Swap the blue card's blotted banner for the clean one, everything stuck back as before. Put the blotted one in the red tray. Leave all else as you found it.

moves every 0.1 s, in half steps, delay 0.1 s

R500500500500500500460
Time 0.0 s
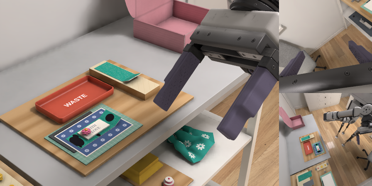C533 R513572343444561445452530582110e555589448

R498506510500498500460
R492514525503498500460
R486528546506496501460
R478540565506494501460
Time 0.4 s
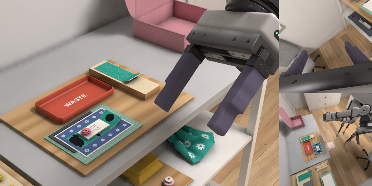C533 R512573346444562445451529582085e556591449

R472550583508492501472
R467558598508490501500
R466564606511488501500
R464568610511488501500e540592527
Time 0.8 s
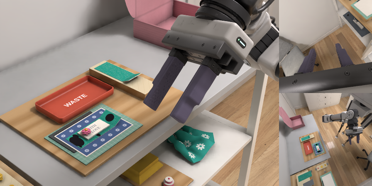C533 R506584364447565445446524580050e562605457

R464566610511490501500
R463566609511490501500
R464566610511490501500
R464566610511490501500
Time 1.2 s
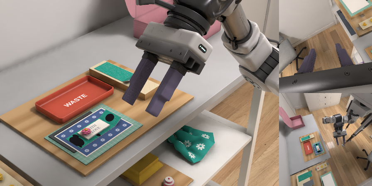C533 R499598387451568446439517577050e570623462

R464566610511490501500
R463566609513488503500
R464566610513488503500
R464566610511490501500
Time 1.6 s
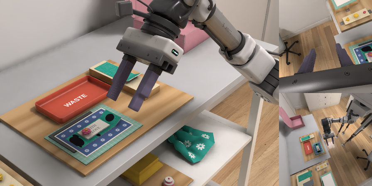C533 R491612410454572448433510573050e578633463

R464566610511490501500e506520498
R463564609511490501500
R465560602510490502500
R470552590510492502500
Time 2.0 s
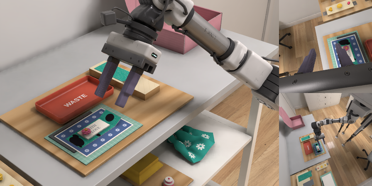C533 R484626433457575450427505569050e580637463

R475542570510494502500
R481530552507496502500
R489518530
R495508512503500500500
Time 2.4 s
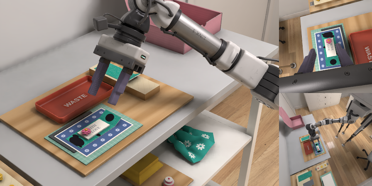C533 R479634447459577452424500565050e579637463

hold
hold
R500500500500500500495
R496512495
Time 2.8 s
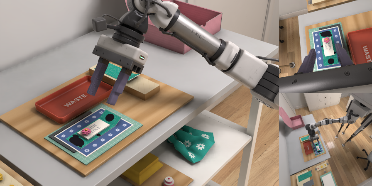C533 R479634447459578453424500565050e579636463

R490526490
R482546484500502500500
R479556481
R480558483
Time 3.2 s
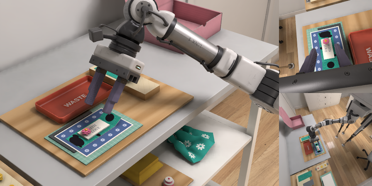C533 R476641445458578453425500566045e578639462

R486550486500502500500
R491540492
R496530495
R499520498
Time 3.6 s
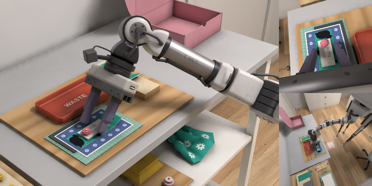C533 R473651443458578453425500567045e578645460

R499512498
R499514498
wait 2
R499506498
R499500498500500497486
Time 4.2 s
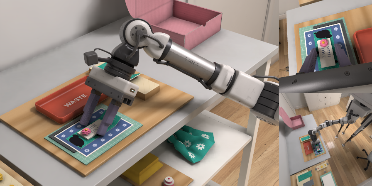C533 R473651443457577453426499567045e579646459

R499498498
hold
hold
hold
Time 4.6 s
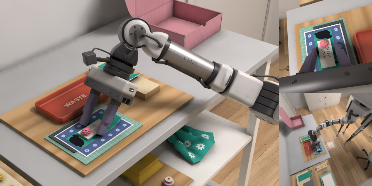C533 R473651442458578453425500567041e578645459

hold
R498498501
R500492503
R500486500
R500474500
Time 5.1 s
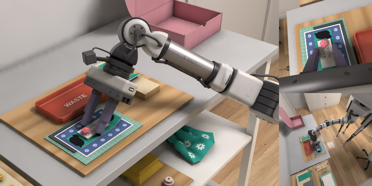C533 R473651442458578453425500567033e578645459

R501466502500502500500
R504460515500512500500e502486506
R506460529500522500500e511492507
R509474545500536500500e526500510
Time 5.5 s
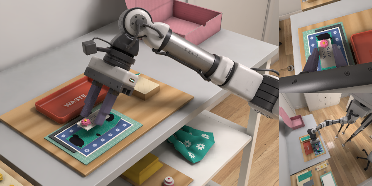C533 R473644443457578455428500569034e578642460

R513488557500546500500
R516498567500556500500
R520500577500562500500
R522500586500568500500
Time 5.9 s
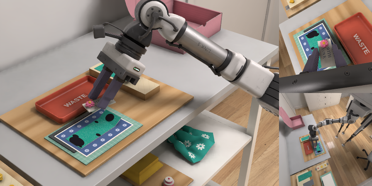C533 R476641453447578467448500585033e585642463

R524500592501572502500
R525500593502574499500
R529500595502574499500e524502504
R531498594500574500500
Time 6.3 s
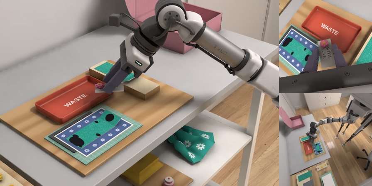C533 R481641473437578500501500600033e594644465

R530500589500572500500
R528498578500562500500
R525498565502552499500
R520500549502540499500
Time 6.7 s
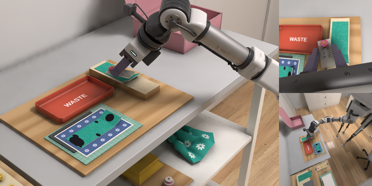C533 R487640491445578530548500588033e596643465

R512500534500528500500
R507500518500516500500
hold
hold
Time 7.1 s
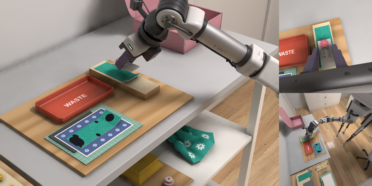C533 R490640499453578541566500575033e595641466

hold
R489506506
R479514512
R474520516
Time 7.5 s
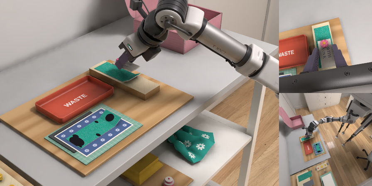C533 R490640499453578542566500575033e595641466

R474522516500498500500
R480522514
R486520509
R493516504
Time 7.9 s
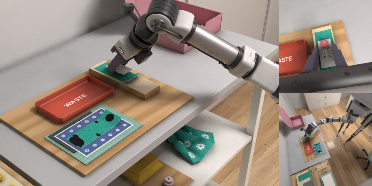C533 R485645503453578541566500575033e591641465

R497510503500500500509
hold
hold
hold
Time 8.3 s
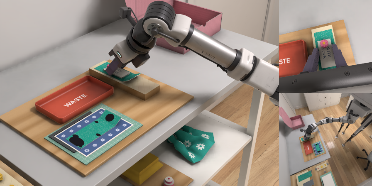C533 R484647503453578541566500575033e591642465

hold
hold
R500494500
R502486499
R506482495
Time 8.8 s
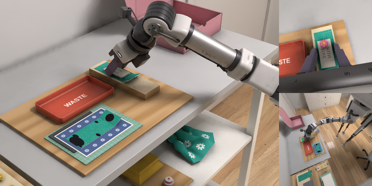C533 R484647503453578541566500575042e591641465

R511484491
R509492492
hold
hold
